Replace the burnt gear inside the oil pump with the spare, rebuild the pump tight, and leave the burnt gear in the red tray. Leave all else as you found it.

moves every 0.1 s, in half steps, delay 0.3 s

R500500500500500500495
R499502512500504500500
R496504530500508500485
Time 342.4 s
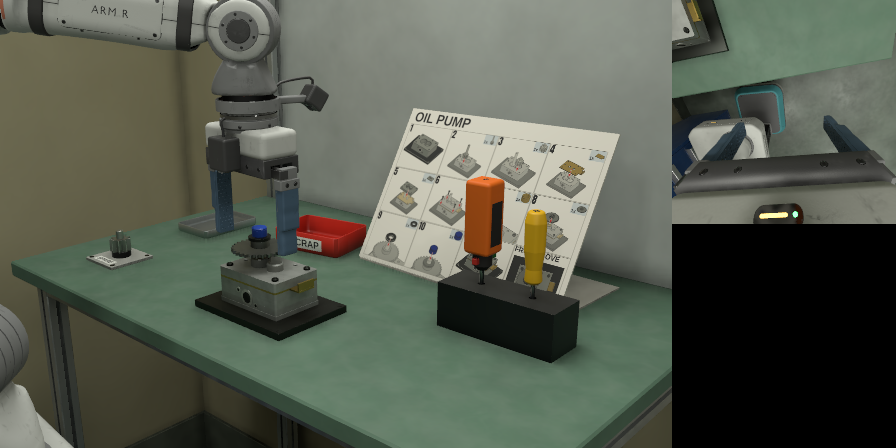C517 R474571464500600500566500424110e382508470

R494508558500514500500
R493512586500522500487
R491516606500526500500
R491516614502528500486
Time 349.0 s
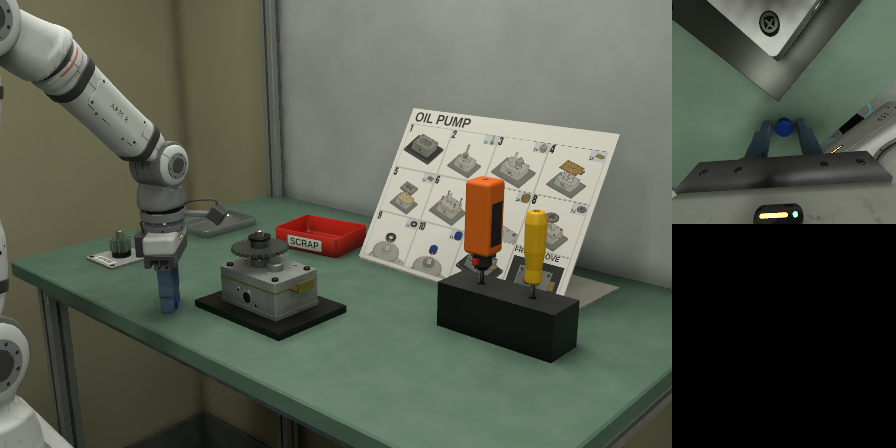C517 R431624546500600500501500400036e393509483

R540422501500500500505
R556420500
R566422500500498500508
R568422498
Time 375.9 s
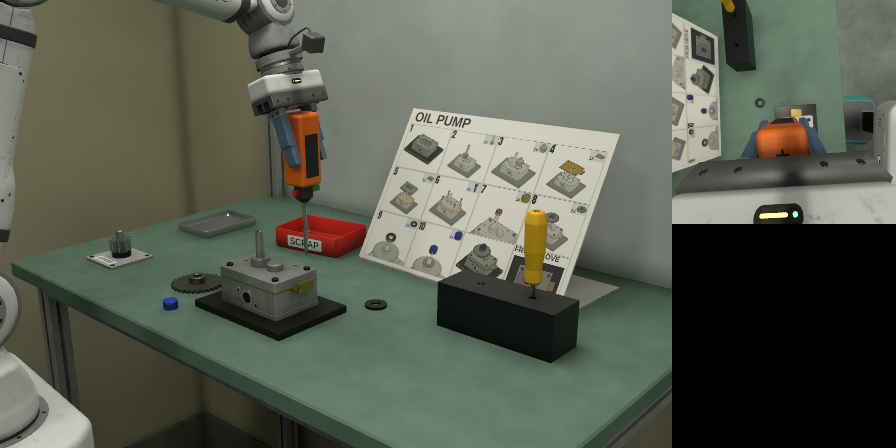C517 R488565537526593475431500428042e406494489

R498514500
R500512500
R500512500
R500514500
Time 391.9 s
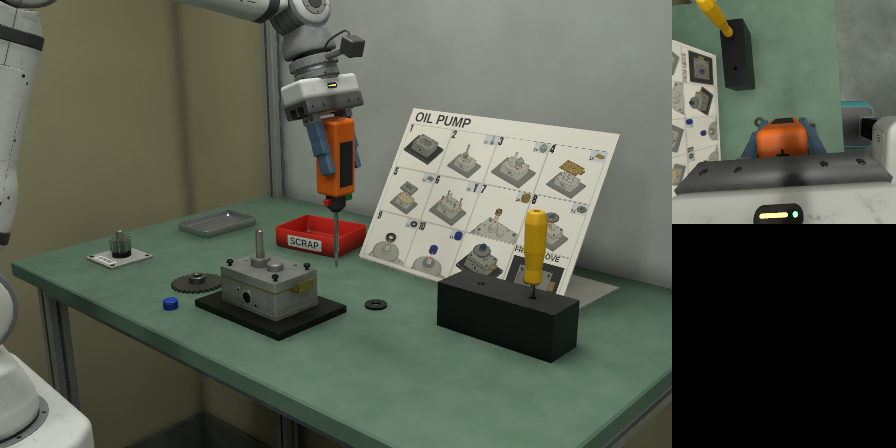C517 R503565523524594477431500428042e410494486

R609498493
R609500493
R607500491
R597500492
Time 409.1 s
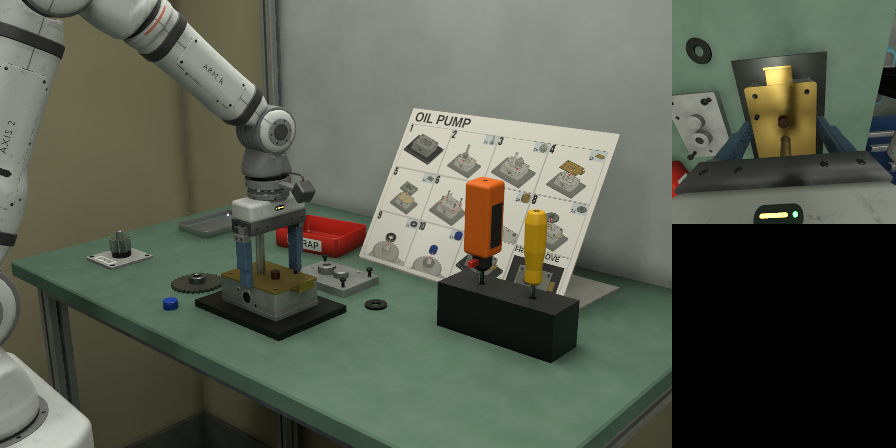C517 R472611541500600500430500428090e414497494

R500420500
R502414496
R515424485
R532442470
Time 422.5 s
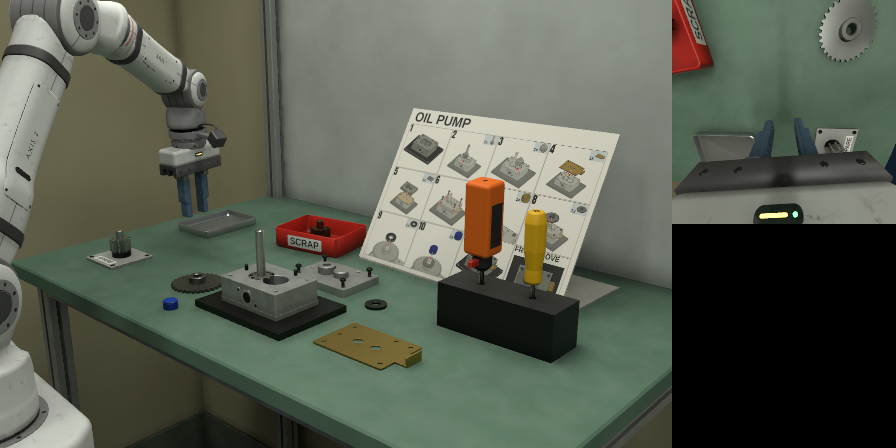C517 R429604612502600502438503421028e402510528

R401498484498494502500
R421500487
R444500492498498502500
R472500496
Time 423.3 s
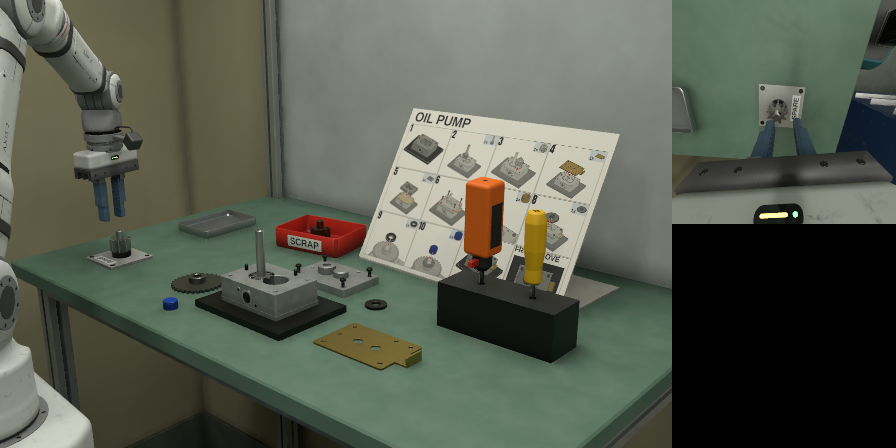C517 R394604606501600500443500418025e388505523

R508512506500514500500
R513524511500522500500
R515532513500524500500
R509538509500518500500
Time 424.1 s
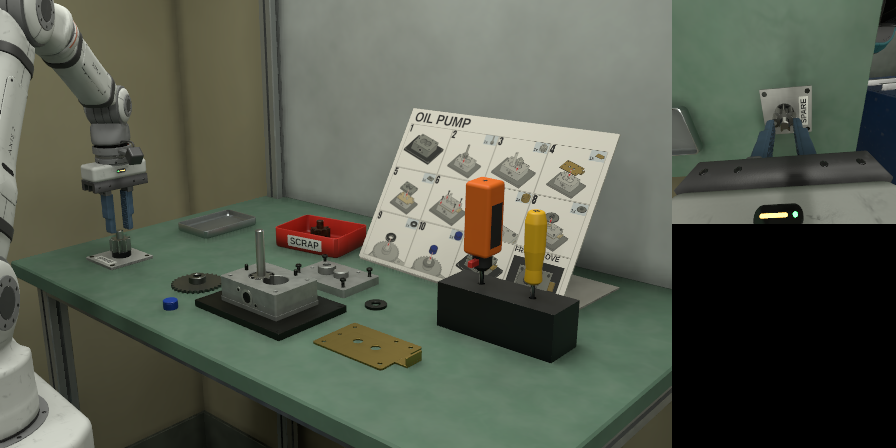C517 R396612609500600500430500428025e389508527

R500498498500500500475
hold
hold
hold
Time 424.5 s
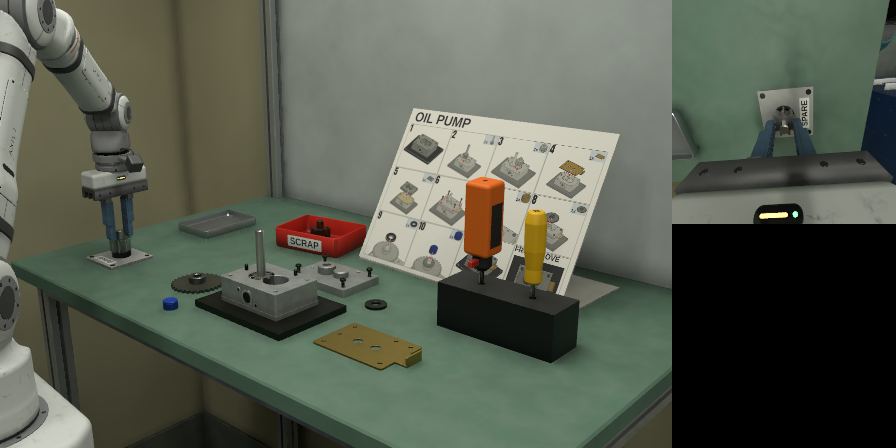C517 R396614609500600500430500428025e389509528

hold
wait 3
R500490500
R500476500
R500450500
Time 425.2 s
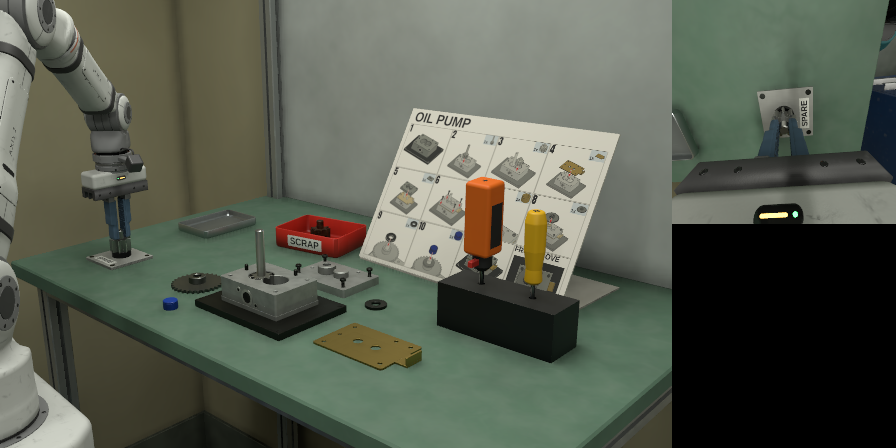C517 R396614608500600500430500428013e389509528

R502428498
R515422487
R532432472
R553454453
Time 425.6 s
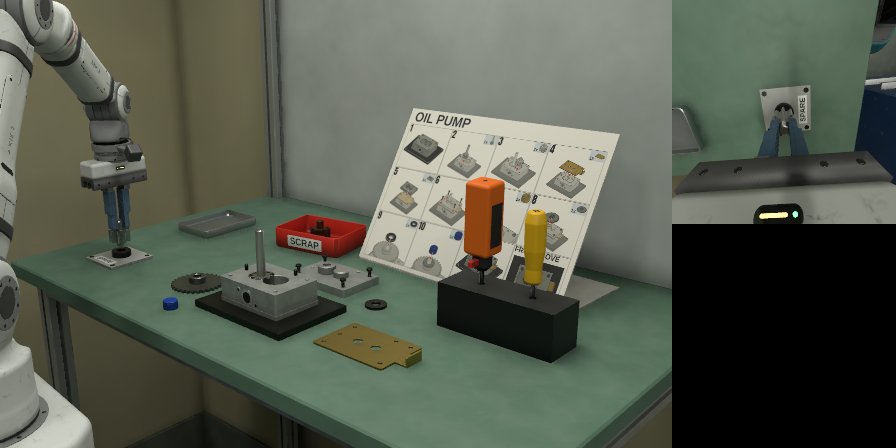C517 R396607609500600500430500428013e389507526

R570470440
R579480431500500500500
R581480427
R583480425
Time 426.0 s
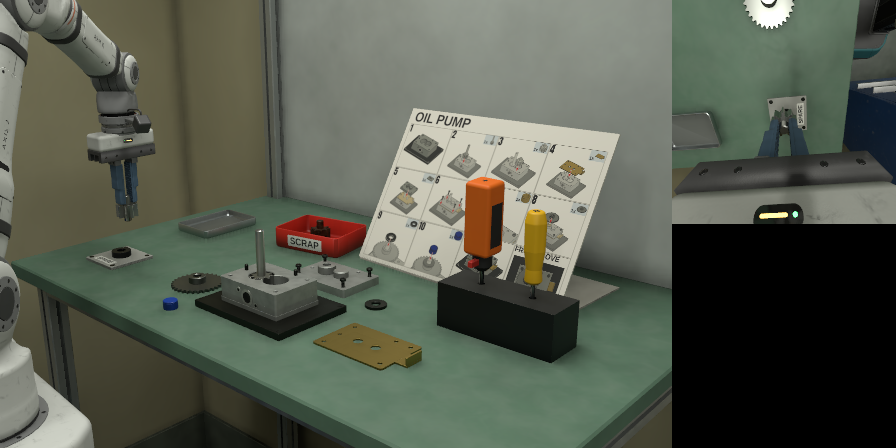C517 R404595601500600500430500428013e391502518

R583480427
R583480427
R581480427
R581480427
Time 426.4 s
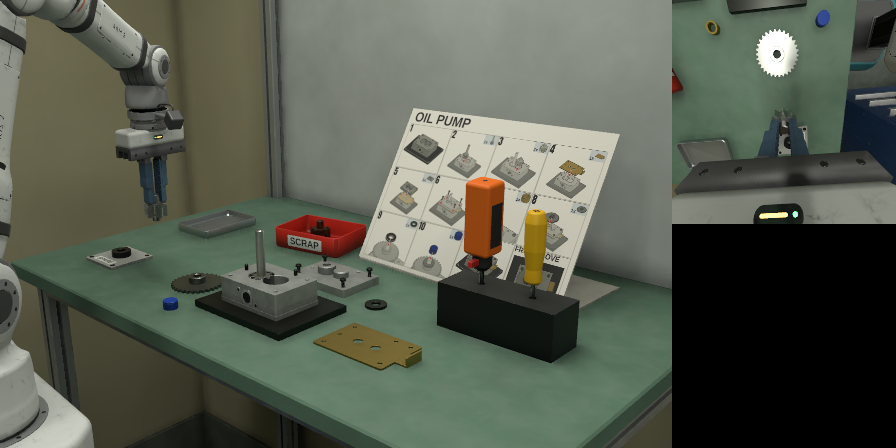C517 R421591587500600500430500428013e395497506

R583480427
R583480427
R583480427
R583480427
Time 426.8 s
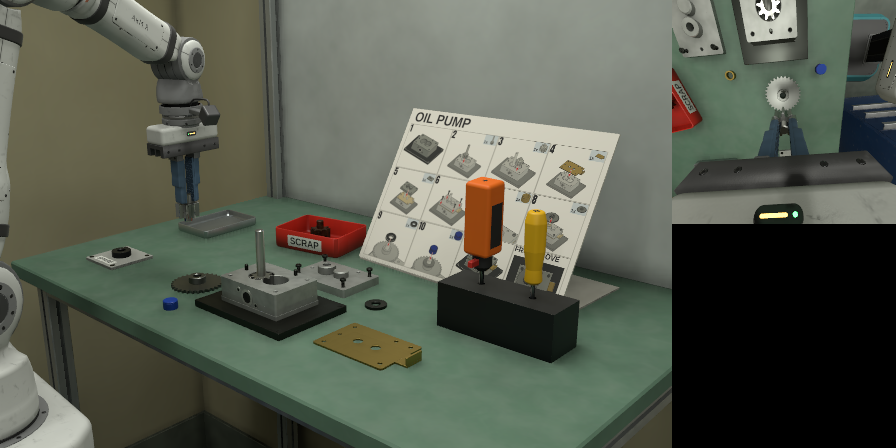C517 R440587570500600500430500428013e398494494

R583480427
R583480429
R583482429
R574490437
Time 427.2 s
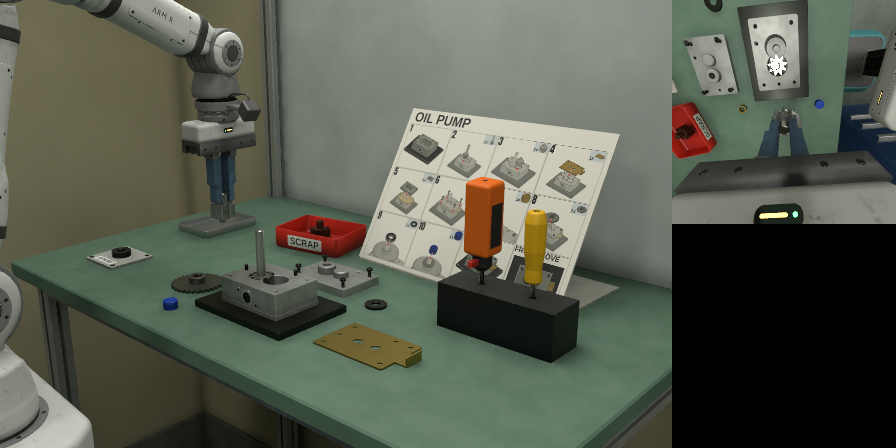C517 R455584556500600500430500428013e400493489

R562506446
R538538466498502498500
R519562485
R504560498
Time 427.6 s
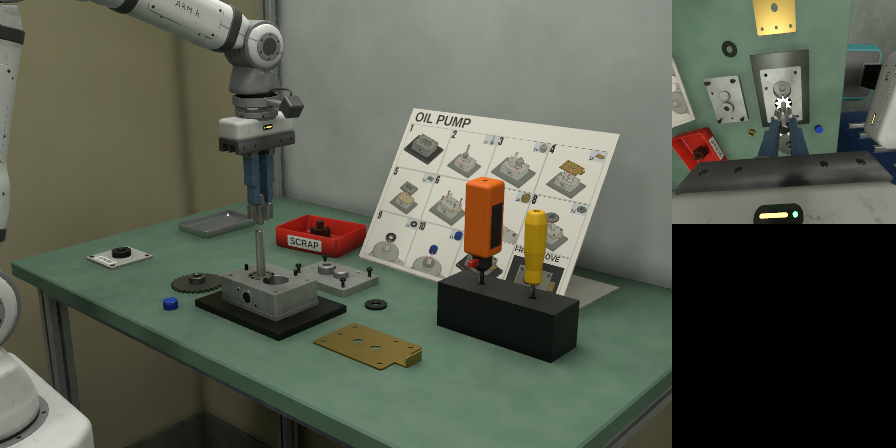C517 R470581542500600500430500428013e403493485

R500544500
R500520500
R498506500
hold
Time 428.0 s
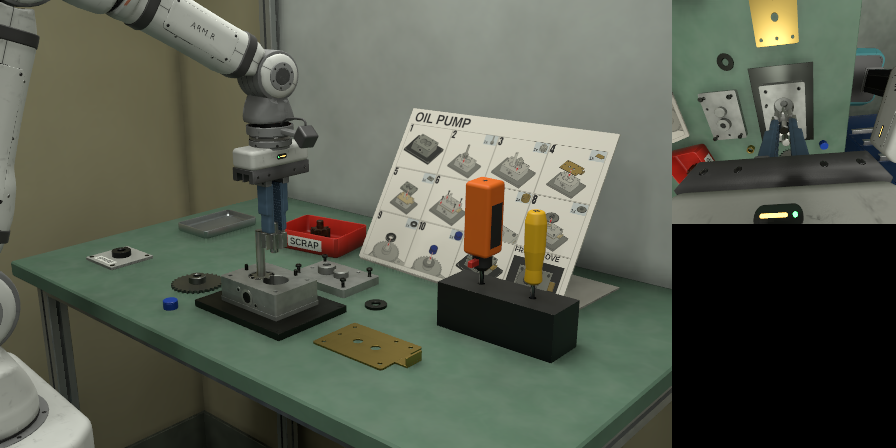C517 R474592539500600499430500429013e407494487

hold
R500516500
R502532500
R502540500
R500536498502498500500
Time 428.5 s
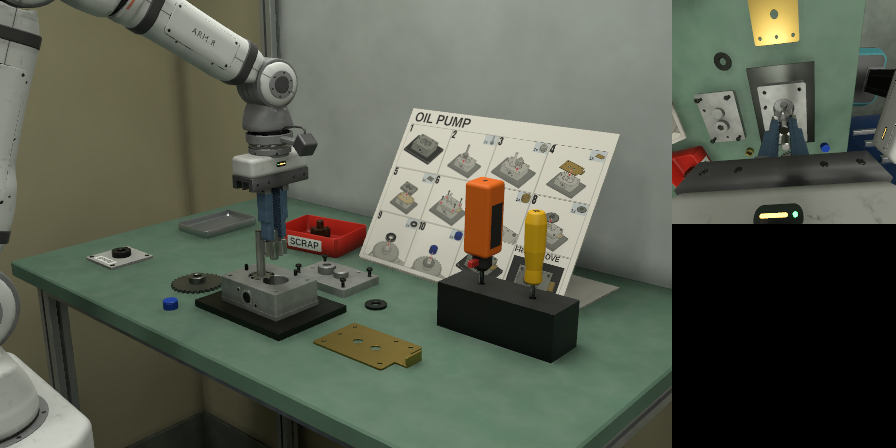C517 R474594539501600499430500429013e408494488

R498530498
R500524498500500500500
R500520500
R498518500
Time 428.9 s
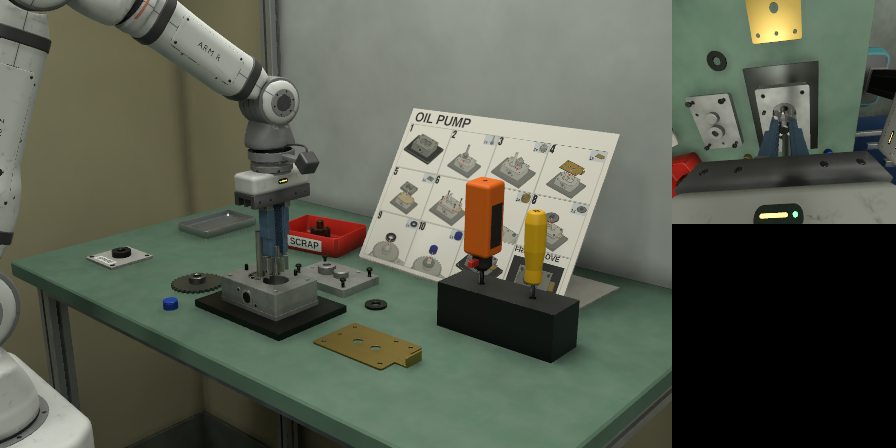C517 R474601539500600500430500428013e411495490

R498516500
R500518500
R500520500
R500518500
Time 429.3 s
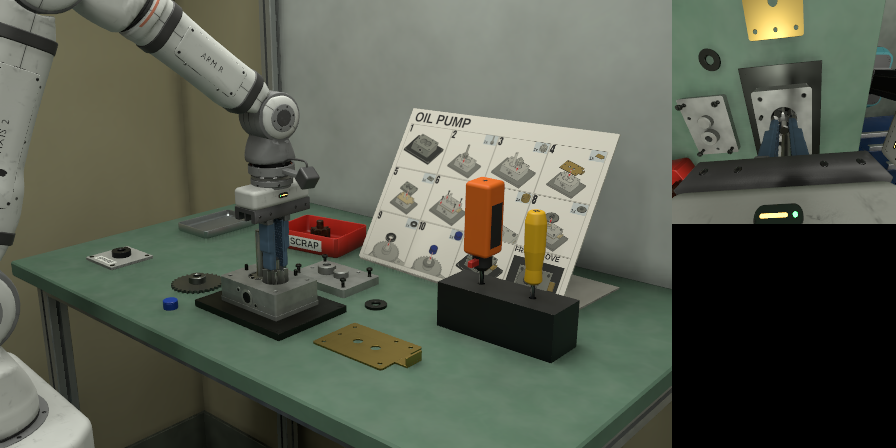C517 R474606539500600500430500428013e413496492

R500510500
hold
hold
R500500500500500500510
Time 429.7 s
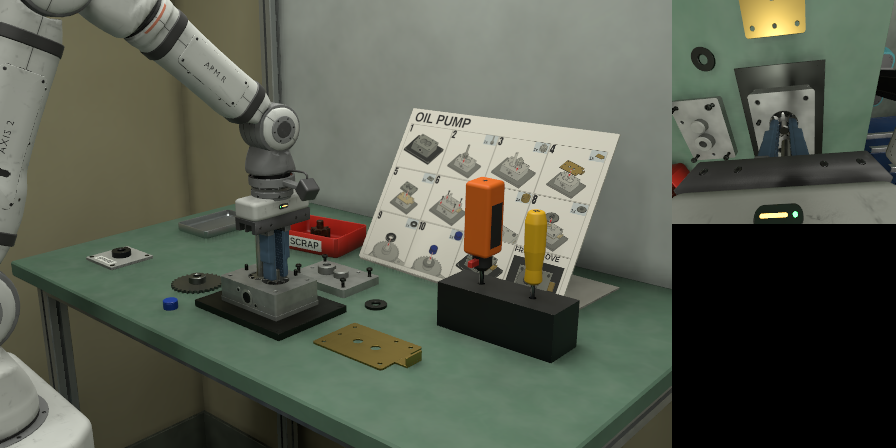C517 R474610539500600500430500428013e414497493

R500500500500500500507
hold
hold
R500492498
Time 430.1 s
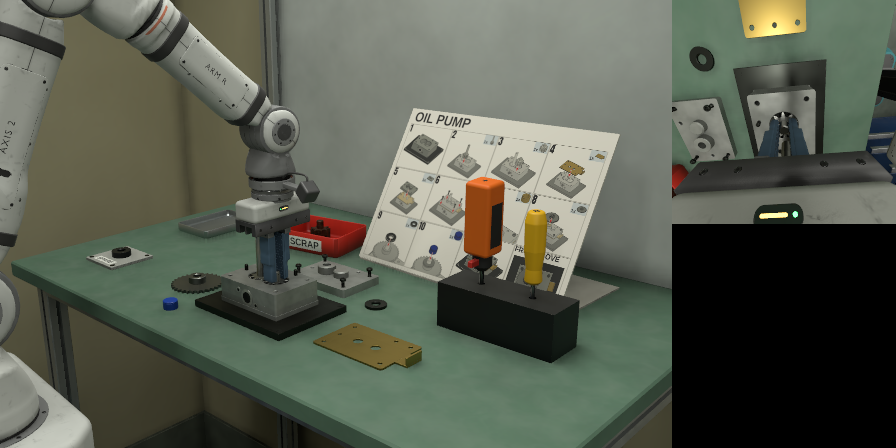C517 R474611539500600500430500428015e415497493

R500476498
R500450500
R500426500
R500416498500500500503
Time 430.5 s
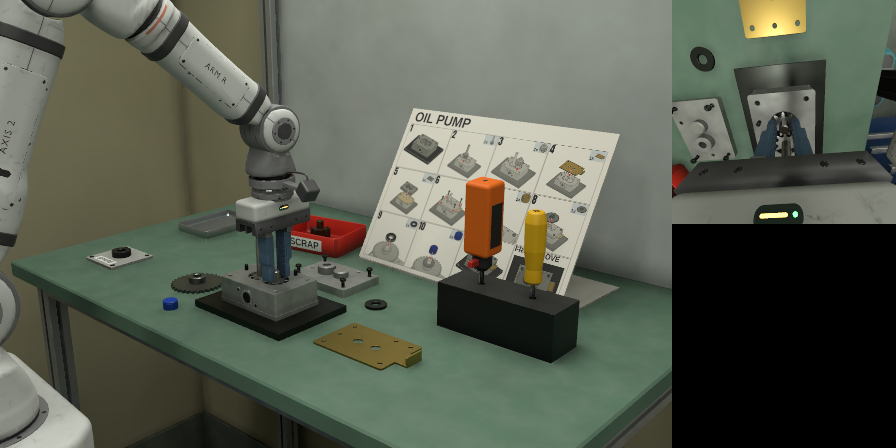C517 R474610539500600500430500428020e414497493

R504418494
R519444483500500500521
R538484464
R555520449500500502531
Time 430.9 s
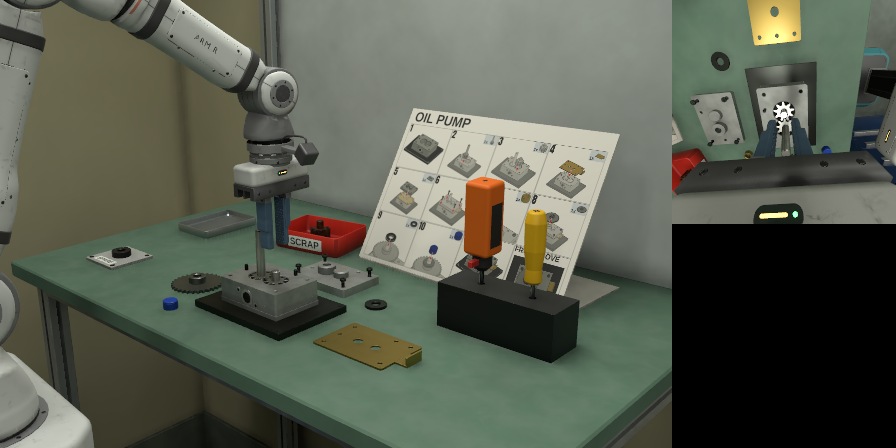C517 R474595539501600500430500428023e409495489

R564540440
R566548436500500500530
R566550434
R566552436500500498524
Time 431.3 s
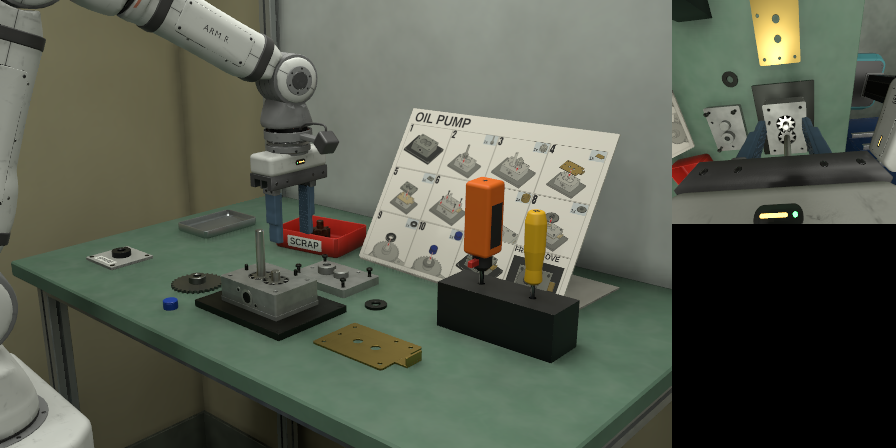C517 R483593531500600500430500429054e410494486

R566554438
R564554440498500500515
R558552444
R547544455500500500504
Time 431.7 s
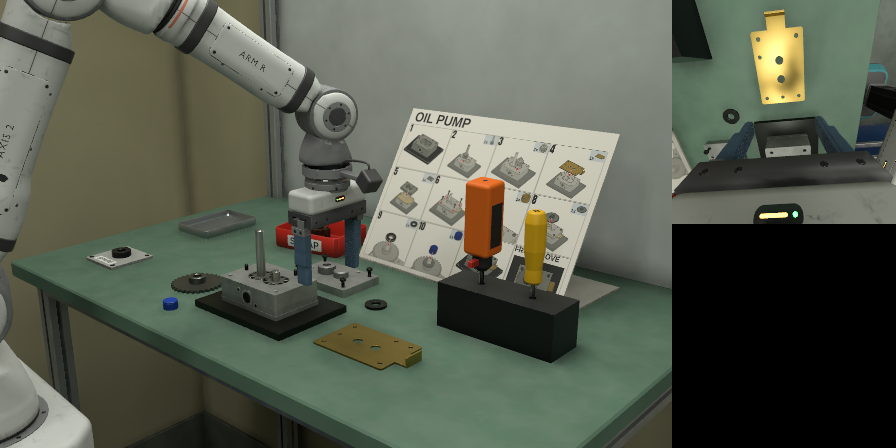C517 R497604518500600501430500428090e421498486

R532530468500500498500
R517516481
R508506493
hold
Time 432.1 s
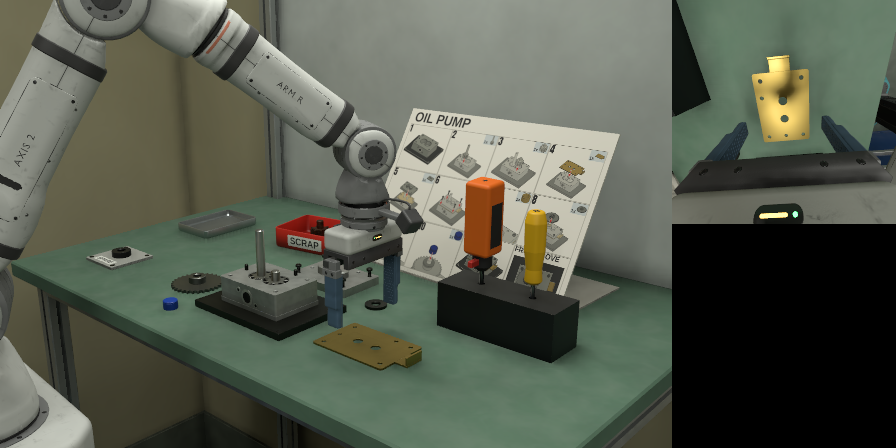C517 R508614507499600501430500429104e433503485

hold
hold
R498520502
R498540502
R498550502
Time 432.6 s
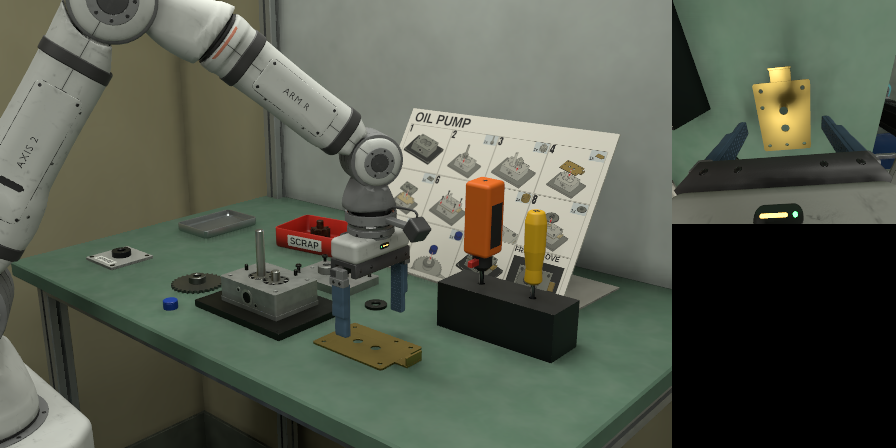C517 R509615505500600500430500429104e435504484

R498542500
R498526500
hold
hold
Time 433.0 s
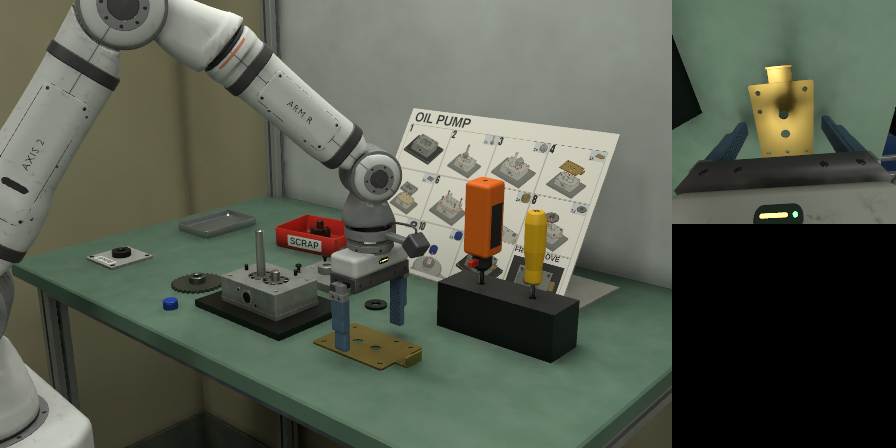C517 R509623506500600500430500429104e439507486

R500500500500500500460
R500500500500500500460
R500500500500500500460
R500500498500500500460
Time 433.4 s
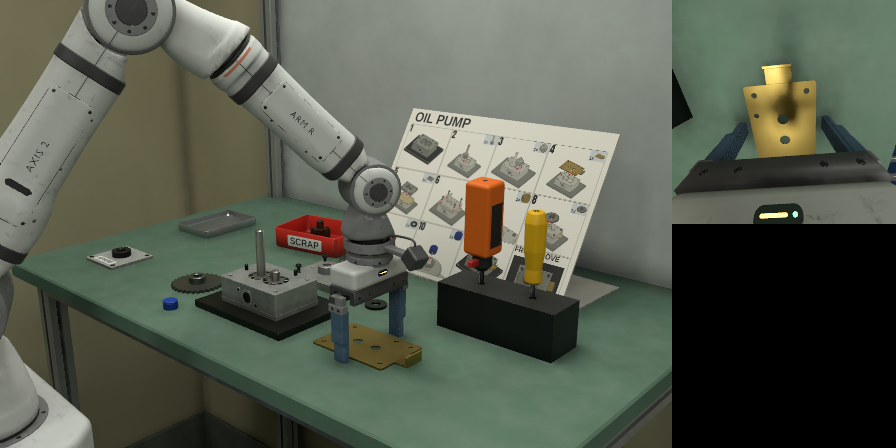C517 R509625506500600500430500429104e439507486

R500500498500500500490
R500500498500500500490
R500500500500500500490
hold
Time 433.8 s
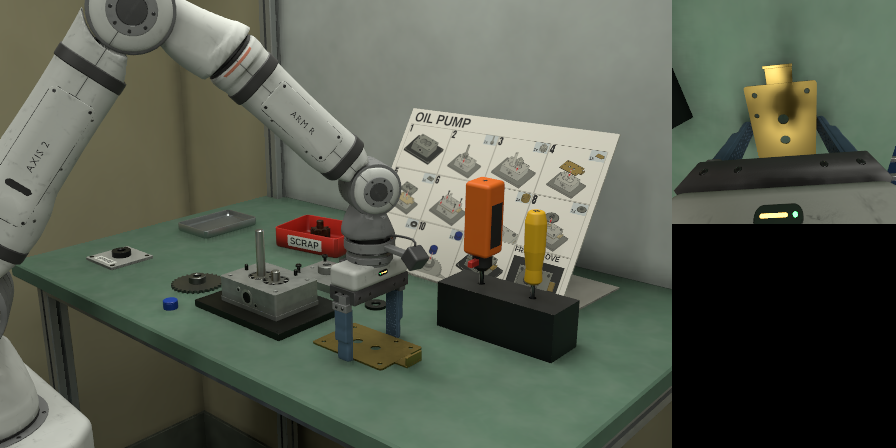C517 R509625506500600500430500428090e439507486

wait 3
R500484502
R498466504
R489438509
R479418519
R468408530
R459410539
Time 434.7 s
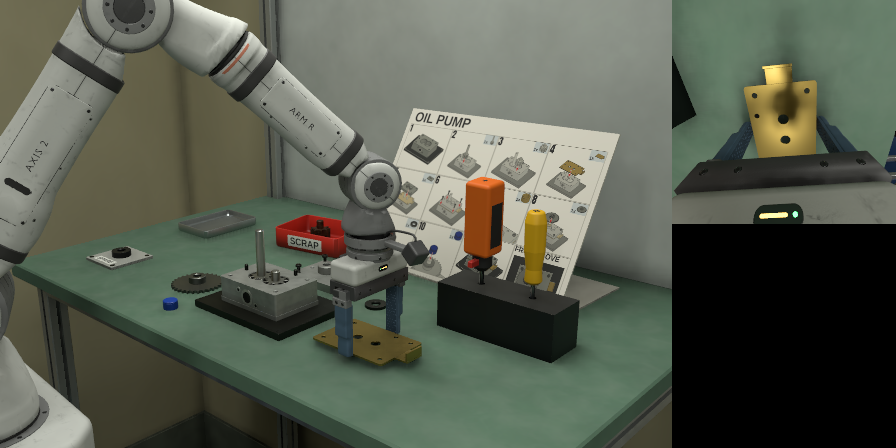C517 R509622506500600500430500428090e438506486

R449424549
R438440558
R430458566
R427466570
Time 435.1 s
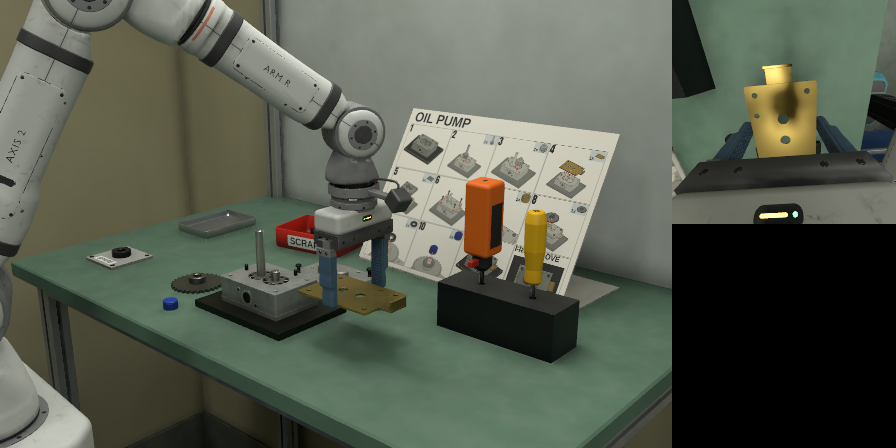C517 R503605512500600500430500429090e426500485

R425470571
R427470570
R432472564
R442476554
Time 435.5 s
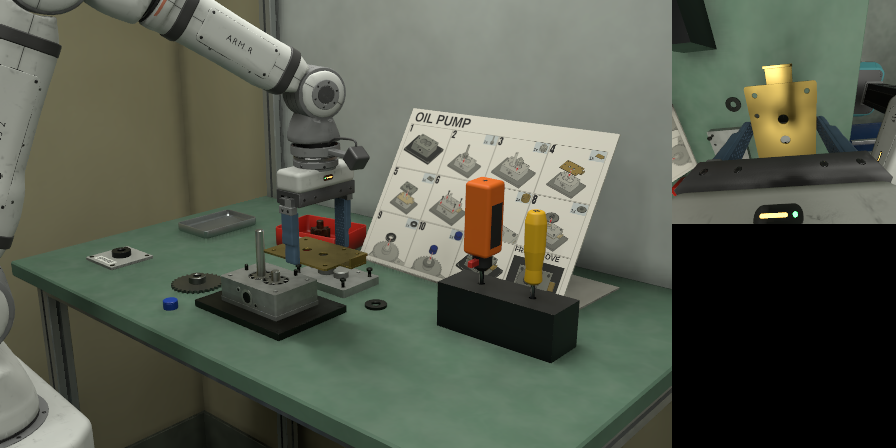C517 R489595525500600499430500429090e415496486

R459490539
R475502522
R489506509
hold
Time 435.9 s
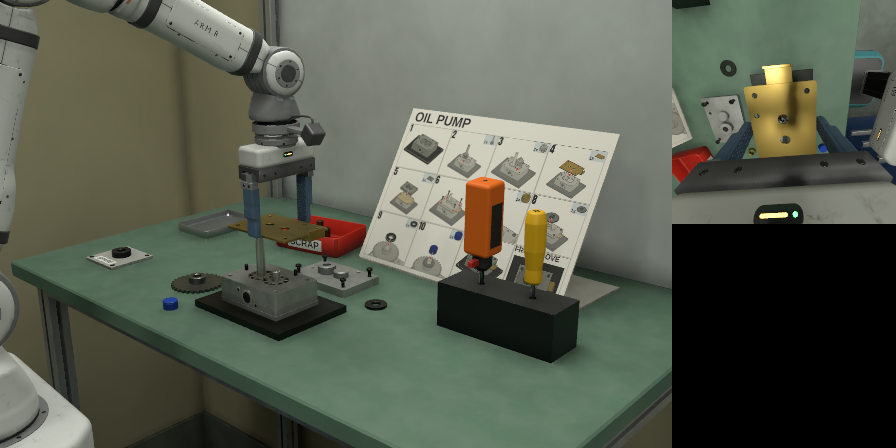C517 R475589538500600499430500429090e407494487

hold
hold
R500506500
R500516500
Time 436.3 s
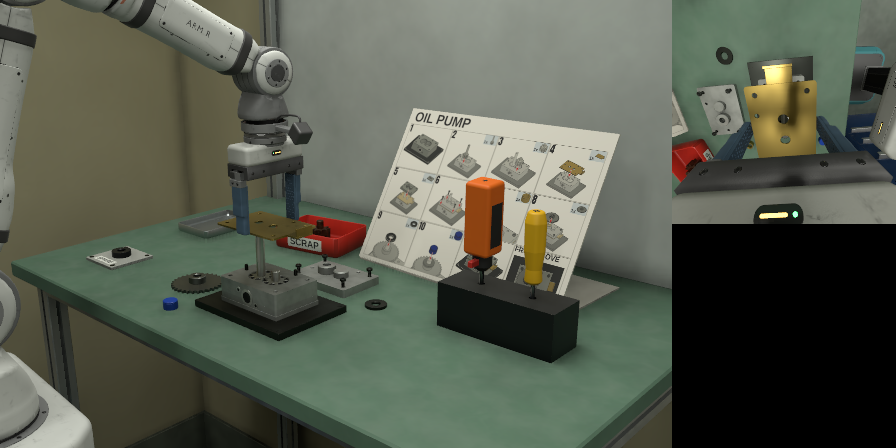C517 R472590541500600500430500428090e406494487

R500524500
R500530500
R500546500
R500562500
R500556500
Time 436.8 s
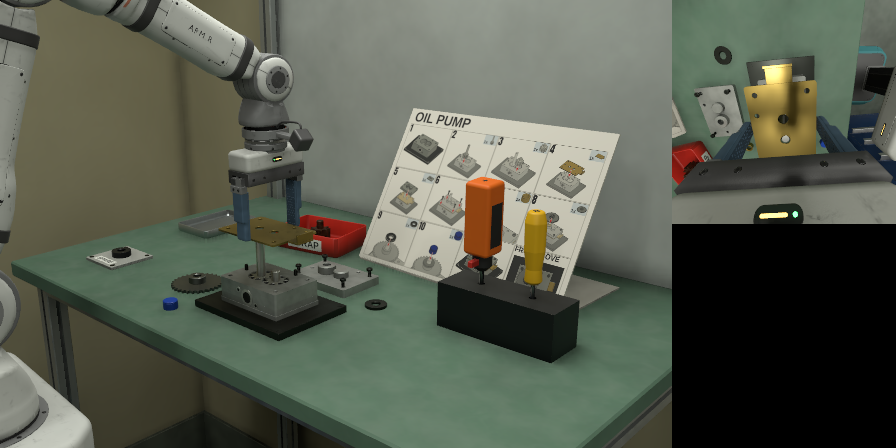C517 R472593541500600500430500428090e407494488

R500540498
R498526498
R498522500
R500518500
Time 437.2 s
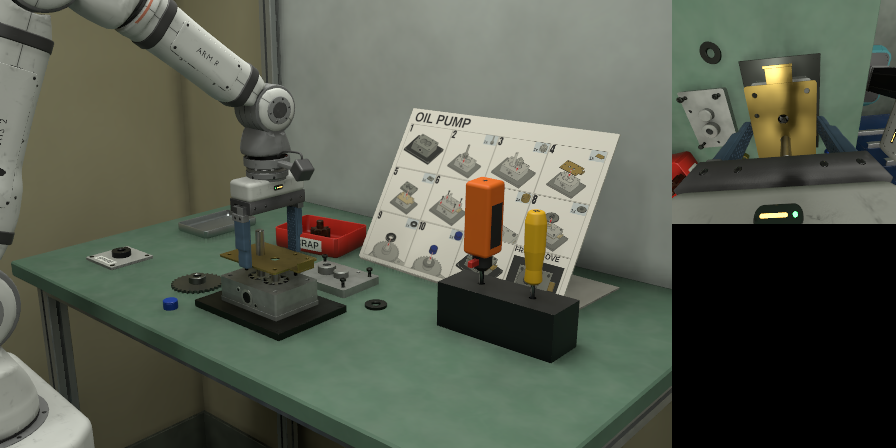C517 R472604541500600500430500428090e411496492

R500514500
R500508498
hold
hold
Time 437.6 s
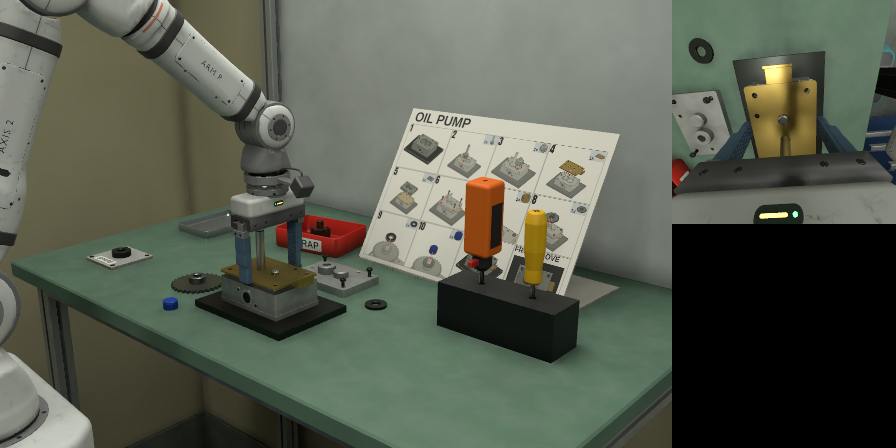C517 R472610541500600500430500428090e413497494

hold
R500500500500500500514
hold
hold
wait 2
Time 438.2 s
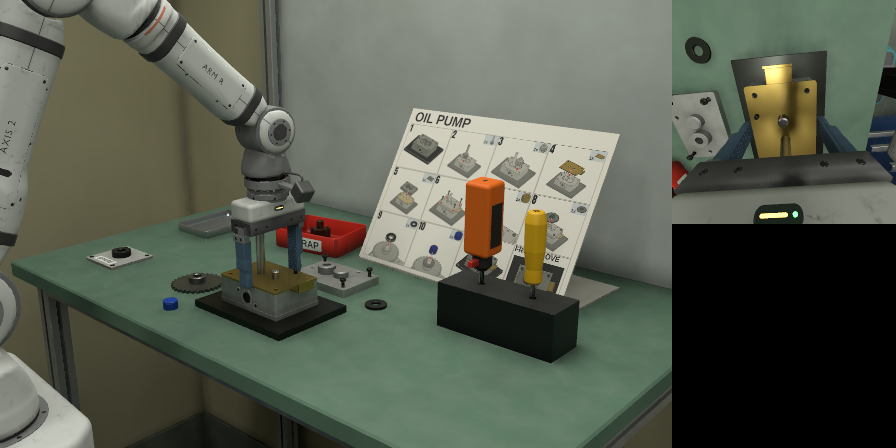C517 R472611541500600500430500428090e414497494

hold
R500488500
R500470500
R502444502
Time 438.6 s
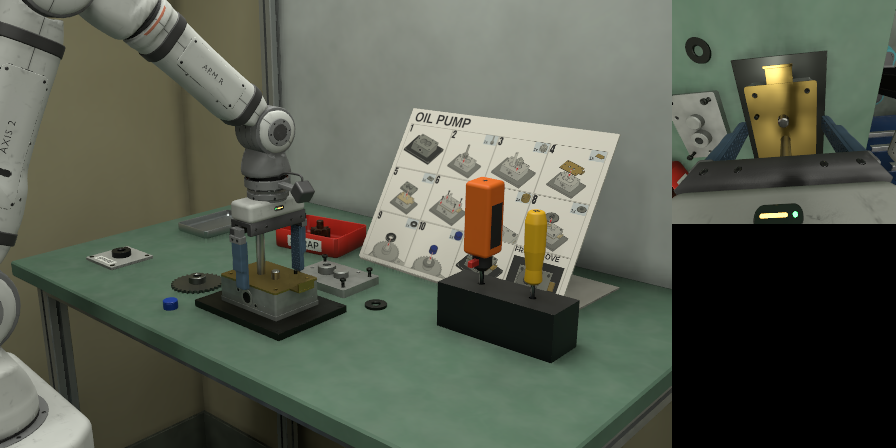C517 R472611541500600500430500428104e414497494

R507416508
R520406525
R537414548
R556446570
